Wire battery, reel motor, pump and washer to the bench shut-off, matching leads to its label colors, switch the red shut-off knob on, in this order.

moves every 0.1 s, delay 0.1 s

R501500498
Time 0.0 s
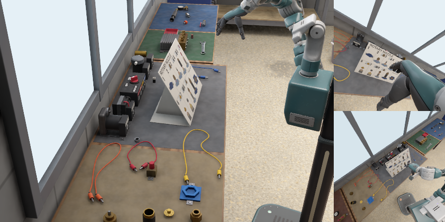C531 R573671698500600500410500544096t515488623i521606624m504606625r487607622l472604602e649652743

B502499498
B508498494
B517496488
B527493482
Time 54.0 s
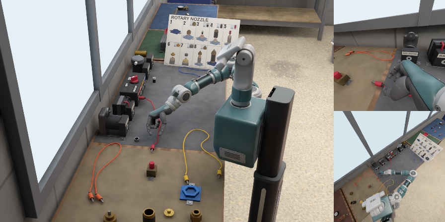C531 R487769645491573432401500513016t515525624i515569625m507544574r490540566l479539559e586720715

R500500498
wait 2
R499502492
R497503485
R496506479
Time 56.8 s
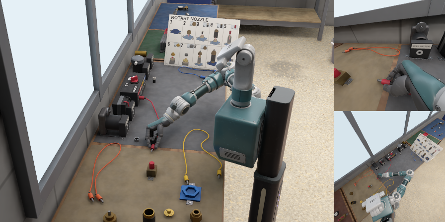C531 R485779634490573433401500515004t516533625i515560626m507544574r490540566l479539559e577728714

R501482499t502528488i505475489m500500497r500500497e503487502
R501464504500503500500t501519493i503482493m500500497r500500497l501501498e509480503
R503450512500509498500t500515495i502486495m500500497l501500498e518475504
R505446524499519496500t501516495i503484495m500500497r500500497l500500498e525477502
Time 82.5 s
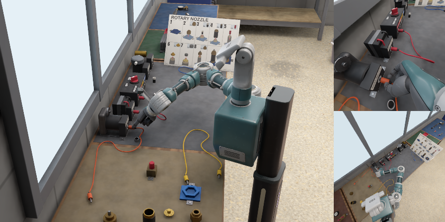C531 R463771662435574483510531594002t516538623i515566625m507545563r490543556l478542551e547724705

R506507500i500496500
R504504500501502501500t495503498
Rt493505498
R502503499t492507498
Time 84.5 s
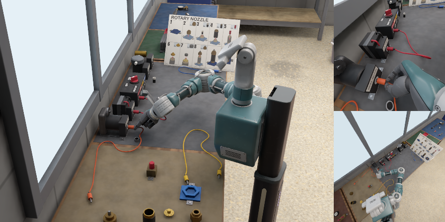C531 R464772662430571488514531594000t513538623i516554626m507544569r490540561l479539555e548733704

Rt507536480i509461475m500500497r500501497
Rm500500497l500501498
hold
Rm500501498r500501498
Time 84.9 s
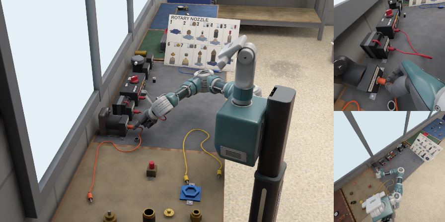C531 R463772662430571488514530594000t513539623i516555626m507544565r490541558l479540552e546733703

R492499498
R499501499l500501499
R506502500r499501499
R507503500499500501500
hold
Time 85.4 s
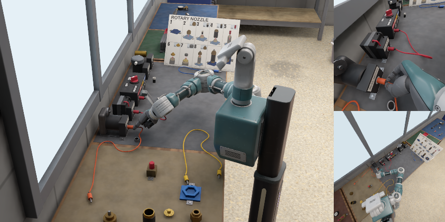C531 R464772662430570488514530594000t514539623i516554626m507545563r490542556l478541551e548733704

hold
hold
Rt505532483i508465479r500500501l500500501
Rt502515493i503483491m500499504r500500503l500500503
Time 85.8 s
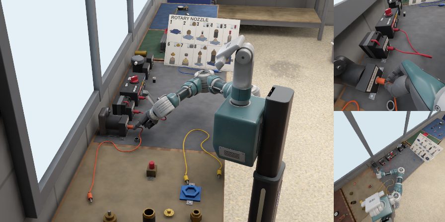C531 R464772662429569487514531594000t515538623i516554626m507545563r490542556l478541551e548733704

R503500499t500495500i500506499m500497506r500498508l501498507
Rt500487501i499515500m500499506l500499505
Rt499487501i499517500r500499503l500499503
R504498499t499489501i499513501m500500502r500500502l500500502
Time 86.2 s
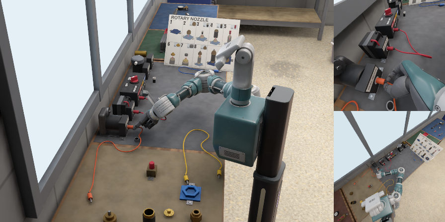C531 R465773662429570487514531594002t516534623i516558624m507543569r490541563l478540557e549733704

R507490501t499496500i499504500m500500502r500500502
R513479501501499500500t499500500i500499500m499500504
R519465495501495500500t500501500i500498500r500500502l501500501
R520458486502489500500e511477509
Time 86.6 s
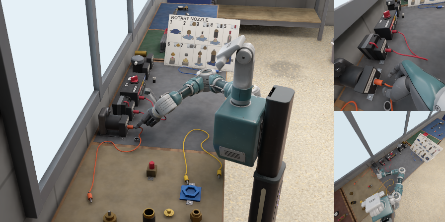C531 R468769663429570487514531594018t515524624i515570625m507543571r490540565l478540558e551732706

R510463477504475500500
R498476470506462500500
R486487462507456501500
R479491456506457503500e500495500
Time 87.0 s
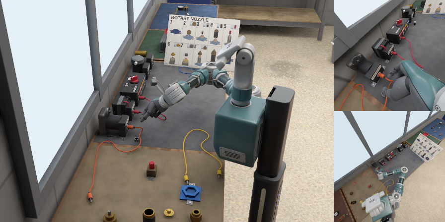C531 R472755655436571470484527595016t515525624i515569625m506543573r490540566l479540559e556724709

R472494449505459503500e486496495
R468496445505462504500e476497491
R465499443504465504500e467500485
R464500442503468504500e463501481
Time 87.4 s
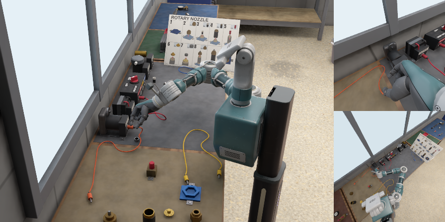C531 R463753635458572445435518573016t515525624i515569625m506543574r490540566l479540559e551723707

R464502442502469504500e460503475
R463503441502470505500e459502472
R463505441501471505500e457502466
R462507441501471505500e457504461
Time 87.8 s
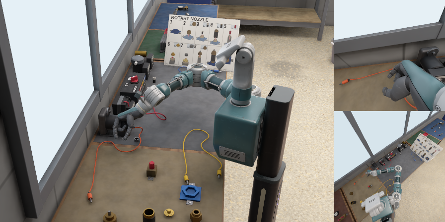C531 R450753612481573434409511539016t515525624i515569625m506543574r490540566l479540559e535723697

R462509441500471505500e457506455
R463512441500471505500e458513448
R465516441500471505500
R466518441499473504500
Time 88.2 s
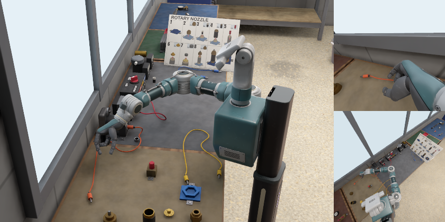C531 R436756589504573432400505500016t515525624i515569625m506543574r490540566l479540559e519725680

R472523446499480503500e471519433
R479525453499488502500e479508442
R488522468e487502461
R494518480e494505475
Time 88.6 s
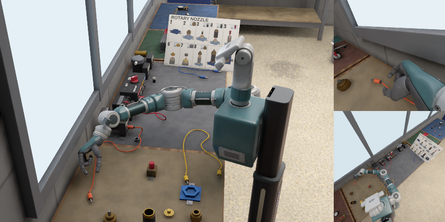C531 R425764568520573435404501471016t515525624i515569625m506543574r490540566l479540559e507731655

R498510492e498503489
Re499502495
hold
hold
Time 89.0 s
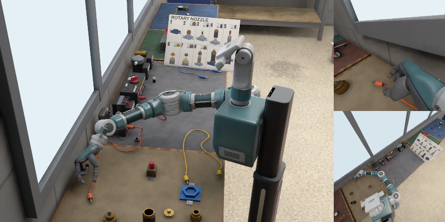C531 R424769563520573435404500471016t515525624i515569625m506543574r490540566l479540559e506732649

hold
hold
R502499500
hold
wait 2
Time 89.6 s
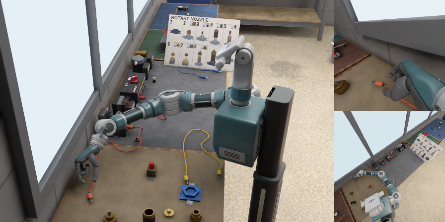C531 R424769563520573435404500471016t515525624i515569625m506543574r490540566l479540559e506732649

R502501494
R504503487
R505506481
R505509480
R505513483
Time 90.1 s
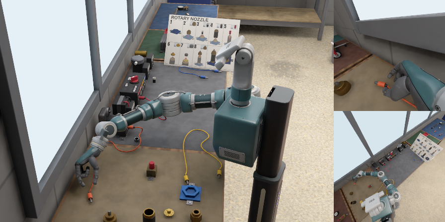C531 R425770559520573435404500471016t515525624i515569625m506543574r490540566l479540559e505733647

R504516488
R503516493
R502514497
R501510499
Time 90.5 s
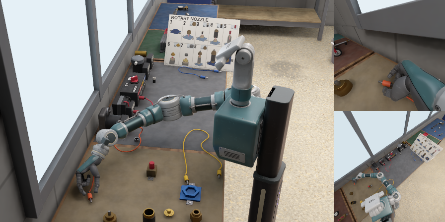C531 R426776554520573435404501471016t515525624i515569625m506543574r490540566l479540559e505736643

R501506500
R501502500
Rt500501500
hold
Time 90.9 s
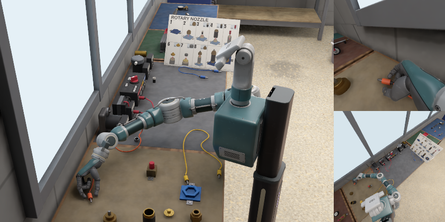C531 R426779554520573435404500471016t515525624i516569625m506543574r490540566l479540559e506738642

Rt500506499i500494499m500500499r500500499
Rt500512497i501489497m501500497r500500497l500500497
Rt501519494i502481494
R500500499t502524491i504477491m500500497r500500497
R500499498t502517494i503483494m500500497r500500497l501501498
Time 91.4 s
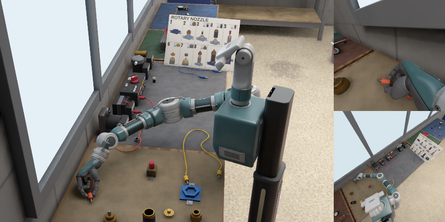C531 R426779554520573435404501471003t516534622i516561623m507543571r490540563l478540557e506738642

Rt501508498i501491498m500500497l501501498
R502498499t501505499i499495499m500500497r500500497l501501498
Rm500500497r500501497l500500498
Rt501508498i500492498m500500497l500500498
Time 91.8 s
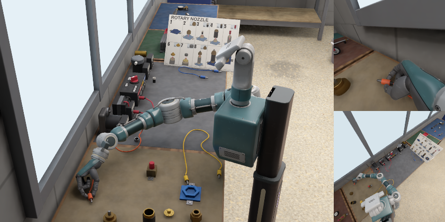C531 R426779554520573435404501471004t515533623i517561624m507543567r490540560l479541554e505738642

R501500500500501500500m500500497r500501497l500500498
Rt501509498m500501498l500501498
Ri501491497m500501498r500501498
Rm500501499l500501499
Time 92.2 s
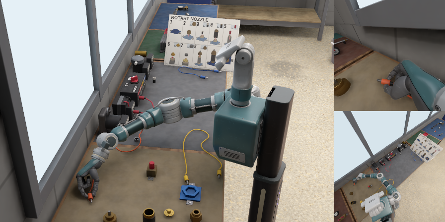C531 R426779554520573435404501472004t516534623i516561624m507544564r490541557l478541552e505738642

R501498500t501510497m500501499r500501499
R503488501e500492506
R507475504e498482514
R516460510e500470529
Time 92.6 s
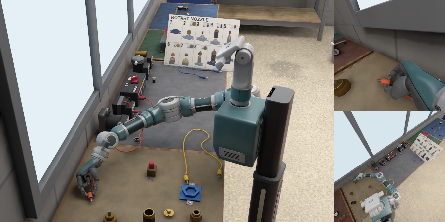C531 R426776554520573435404500472004t515534623i516560624m507545563r490542556l478542551e505737643

R526451516500501500500
R536449522500503500500
R543452526500506499500t502513496i502487496
R549458529500508498500t502516495i503484495
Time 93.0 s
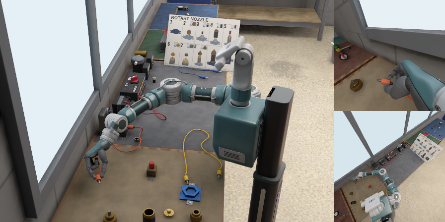C531 R436758561518573434403500474004t515534623i516560624m507545563r490542556l478542551e507722658

R553463531500511498500t502519493i503482493
R556469532501513498500t503521492i504479491
R557474533501515497500t503524490i504477489
R558480533500515497500t503525490i504476489e539478540
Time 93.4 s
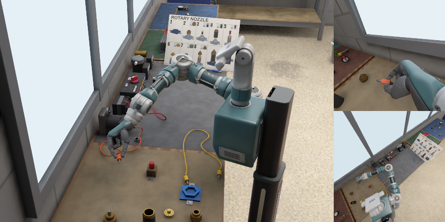C531 R457744574508573432400502490003t515534623i518559624m507545563r490542556l478542551e518702678

R557485533500515497500t504526489i503475488r500501499e540486538
R552490530500514497500e536491530
R543494525500512497500e531495524
R531497517500508498500e523497517
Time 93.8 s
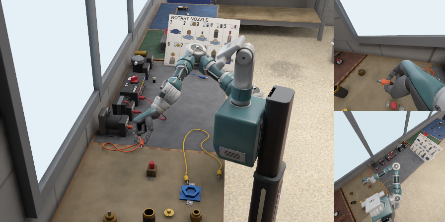C531 R478738587497573431401506511003t514534623i516559624m507545563r490543556l478542551e533695693

R520498510501505499500
R509499504
R503500500t505519493i503483493
Rt504511497i501491497
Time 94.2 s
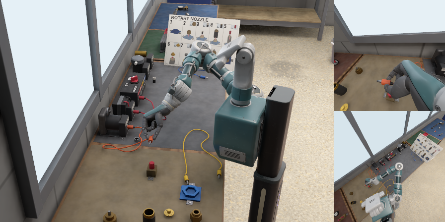C531 R485737591493573432402507517003t514534623i516559624m507545563r490543556l478542551e540694697

hold
hold
hold
hold
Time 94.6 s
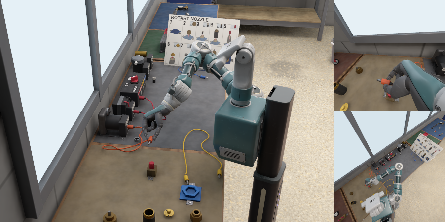C531 R485738591494573432402507517004t516534624i516560624m507545563r490543556l478542551e540694697

R500500498
hold
R500500498
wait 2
B500498500
B500495500
B501489500
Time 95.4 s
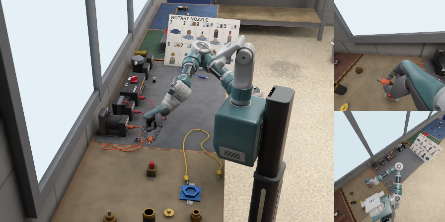C531 R484738591494573432402507517004t516534624i516560624m507545563r490543556l478542551e539694697

B502482500
B502475499
B502469499
B502464499
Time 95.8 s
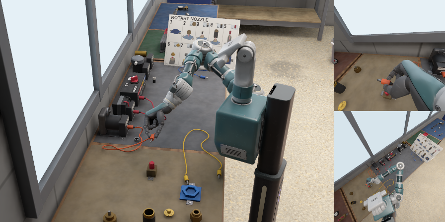C531 R487738597494573432402507517004t516534624i516560624m507545563r490543556l478542551e542694703

B503459500
B503455499
B504451499
B504447499
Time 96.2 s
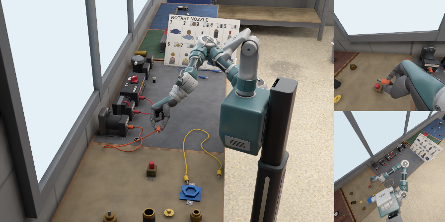C531 R493738611493573432402507517004t516534624i516560624m507545563r490543556l478542551e548694718

B504443499
B504440499
Rt501512496 B504438499
B505436499
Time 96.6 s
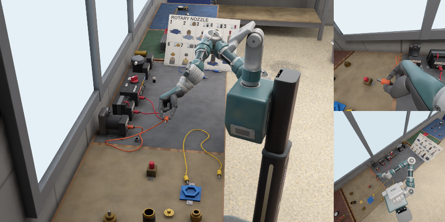C531 R502738632493573432402507518004t516534624i516560624m507545563r490543556l478542551e557694738

B505436499
B505435499
B504436499
B504436499
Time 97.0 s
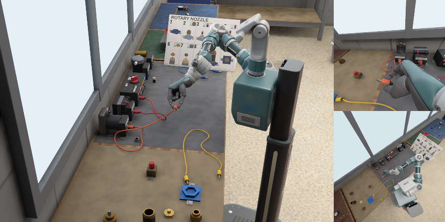C531 R510738653493573432402507518004t515534624i516560624m507545563r490543556l478542551e567694762

B504439498
B504441499
B504443499
B504446499
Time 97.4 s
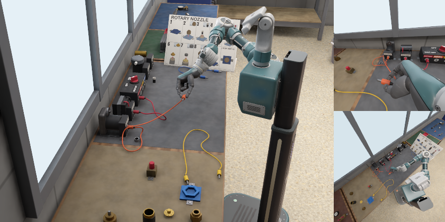C531 R522738680493573432402507518004t515534624i516560624m507545563r490543556l478542551e578694785

B504450499
B503455499
B503460500
B502465499
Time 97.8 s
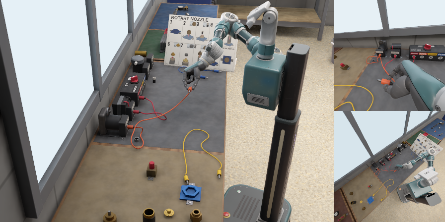C531 R530738699493573432402507518004t515534624i516560624m507545563r490543556l478542551e586694804

B502471499
B502476499
B502482500
B501488500
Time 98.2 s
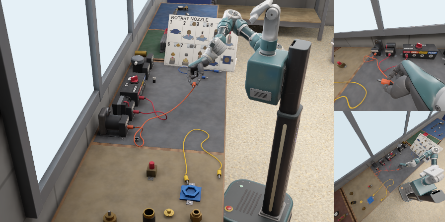C531 R535738710492573432402507519004t515534624i516560624m507545563r490543556l478542551e591694815

hold
hold
hold
hold
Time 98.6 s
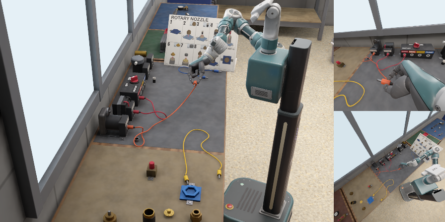C531 R536738713492573432402507519004t515534624i516560624m507545563r490543556l478542551e592694818

hold
R493506505500502500500
R484513511500506499500
R474522519499517497500
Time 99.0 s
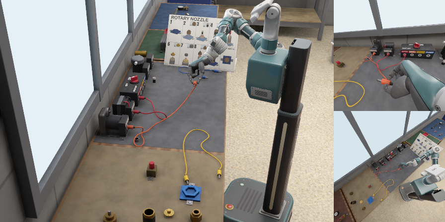C531 R535738713492573432402507519004t515534624i516560624m507545563r490543556l478542551e592695818

R470526524499528496500e487518496
R467530526498536495500t502513496i502488496e479517488
R466529526497540495500t502516495i503485495e474518483
R465529526496541495500t502519493i503483493e472520480
